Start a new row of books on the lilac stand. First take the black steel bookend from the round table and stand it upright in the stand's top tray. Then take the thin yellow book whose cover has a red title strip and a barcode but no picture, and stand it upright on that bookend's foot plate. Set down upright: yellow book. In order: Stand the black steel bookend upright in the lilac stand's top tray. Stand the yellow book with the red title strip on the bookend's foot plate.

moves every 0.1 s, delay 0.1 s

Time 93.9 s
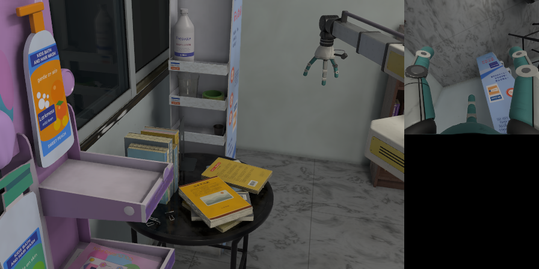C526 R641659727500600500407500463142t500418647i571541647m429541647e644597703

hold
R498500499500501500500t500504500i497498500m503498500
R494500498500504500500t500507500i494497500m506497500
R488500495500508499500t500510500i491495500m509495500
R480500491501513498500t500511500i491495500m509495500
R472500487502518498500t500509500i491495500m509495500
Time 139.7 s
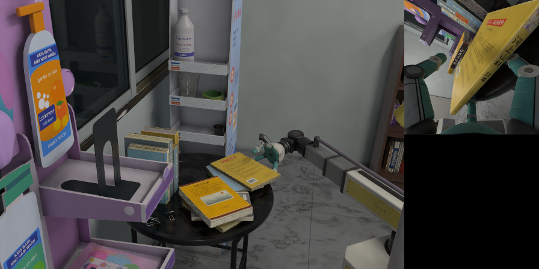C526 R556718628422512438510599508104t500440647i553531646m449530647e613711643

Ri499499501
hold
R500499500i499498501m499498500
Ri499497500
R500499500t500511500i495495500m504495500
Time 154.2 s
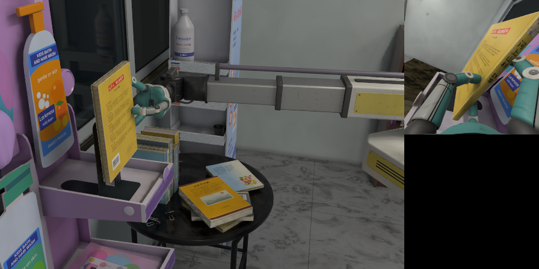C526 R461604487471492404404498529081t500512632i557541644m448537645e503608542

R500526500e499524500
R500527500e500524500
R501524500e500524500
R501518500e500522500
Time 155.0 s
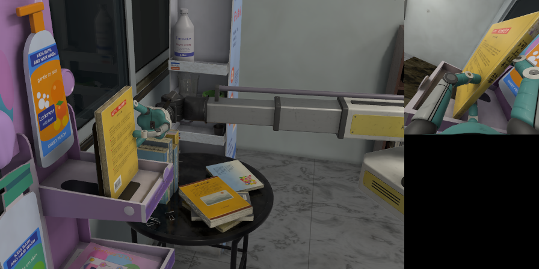C526 R461619487471492405404498529082t500512632i557541644m448537645e503624542

hold
Rt500502499i503502501m494503500
Rt500477516i502501501m496502501
Rt500479514i501500502
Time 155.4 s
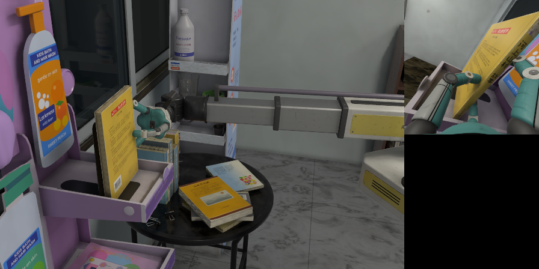C526 R461618487471492405404498529084t500512633i558543644m446538645e503623542

Rt500481512i501499502m497502501
Rt500488503i503498502m496500501
Ri505497501m495498501
Ri506498500m494498500
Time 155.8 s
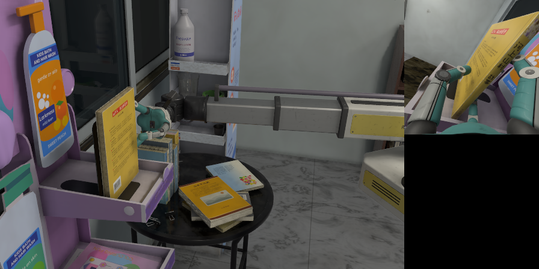C526 R461618487471492405404498529088t500489647i561542646m441540647e503623542

Ri506498500m495499500
Rm495501500
Rm496501500
Rm497501500
Rt500501500
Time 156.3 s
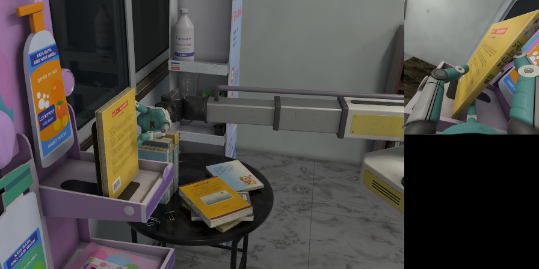C526 R461618487471492405404498529098t500486647i568540646m433539647e503623542

Ri499500500
hold
hold
R500501500501500500500
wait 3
R500500503
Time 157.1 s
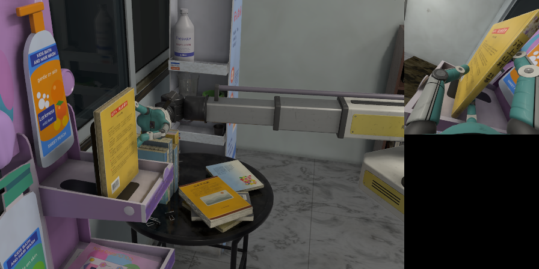C526 R461619487471492404404497529097t500487647i567540646m432539647e503623542

R499500507
R499499513
R501499518
R505500526
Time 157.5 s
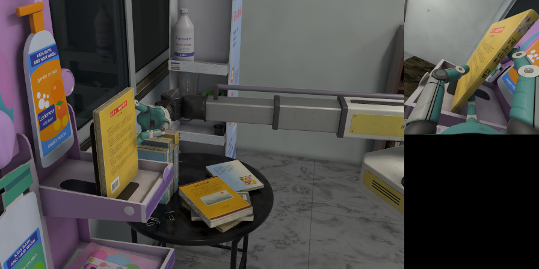C526 R461619491472492404404497529097t500487647i567540646m432539647e503623544

R509500532
R512500538i501500500
R513499541
R512499540
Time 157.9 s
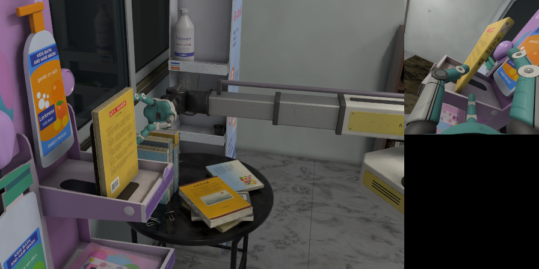C526 R464619504471492404404497529097t500487647i568540646m432539647e506623555

R511499535
R509500528
R507500522
R505500515
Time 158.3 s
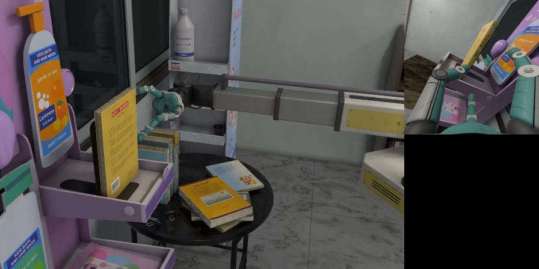C526 R468619518471492405404497529098t500487647i568540646m432539647e510623568

R503500509
R501500504
hold
hold
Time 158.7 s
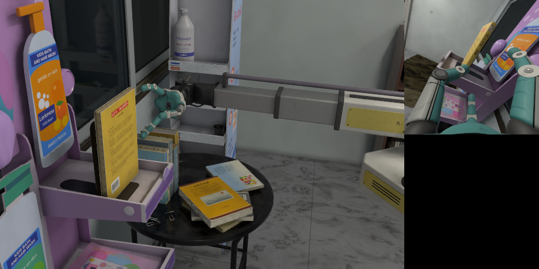C526 R469619521471492404404497529098t500487647i568540646m432539647e511623572

R500499500
hold
hold
hold
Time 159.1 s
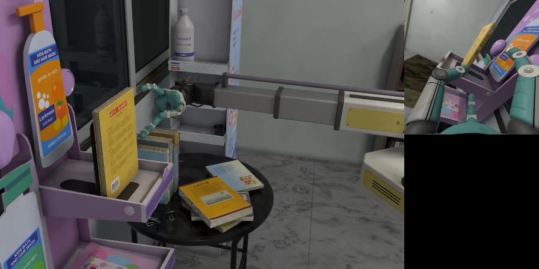C526 R469619521471492404404497529098t500487647i568540646m432539647e511623572

hold
hold
hold
hold
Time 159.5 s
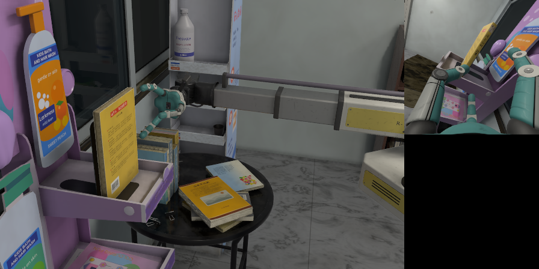C526 R469619521471492404404497529098t500487647i568540646m432539647e511623572

hold
hold
hold
hold
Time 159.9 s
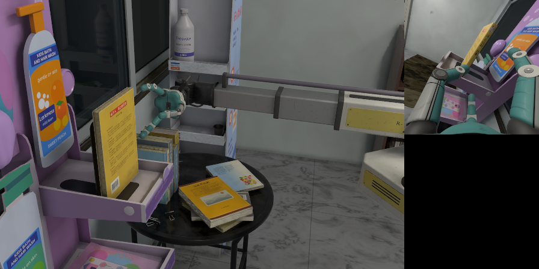C526 R469619521471492404404497529098t500487647i568540646m432539647e511623572

hold
hold
hold
